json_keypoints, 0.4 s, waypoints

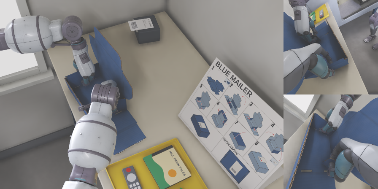R 724 34 36, 23 -5 -97, 50 86 7, 0, tips 23 40 132, 29 58 133, 9 56 79. L 696 235 31, 0 27 -96, -2 96 27, 3, tips 22 -39 155, 30 -69 148, 9 -57 78. Base. Camera 300 -715 1141, 38 50 -77, 80 -61 0
{"right": {"points": [697.2, 39.9, 152.4, 719.4, 25.6, 34.9, 729.4, 42.9, 36.4], "thumb": [22.8, 39.9, 132.1], "index": [29.2, 58.4, 133.3], "middle": [8.7, 56.3, 78.5]}, "left": {"points": [695.6, 202.6, 146.1, 695.9, 246.5, 33.8, 696.4, 223.9, 27.4], "thumb": [21.7, -39.3, 154.7], "index": [30.4, -69.4, 148.2], "middle": [8.6, -57.0, 77.9]}, "base": [0.0, 0.0, 0.000]}

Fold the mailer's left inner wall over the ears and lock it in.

{"right": {"points": [697.6, 41.2, 150.0, 719.9, 26.9, 32.6, 729.8, 44.3, 34.1], "thumb": [26.7, 54.4, 126.1], "index": [31.2, 46.4, 124.2], "middle": [8.7, 56.2, 78.9]}, "left": {"points": [695.9, 203.7, 144.7, 695.6, 246.1, 31.9, 696.0, 226.8, 26.5], "thumb": [22.6, -48.6, 152.9], "index": [30.7, -63.6, 145.9], "middle": [8.6, -55.0, 78.9]}}
